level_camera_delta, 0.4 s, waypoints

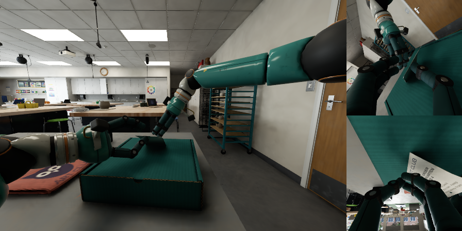R -58 123 420, -57 82 -1, 0 -1 -100, 0, tips 0 -6 145, 12 2 146, -12 3 146. L -94 100 328, 70 4 72, 43 78 -46, 21, tips 0 20 145, 12 -18 147, -12 -18 146. Base. Head -3 8. Camera 241, 0 14 99, 100 0 0

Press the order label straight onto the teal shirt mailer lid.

R501500500t500502499i500500500m500500499 L504501506500501500501t500500501i500500500m500500500 B500500500
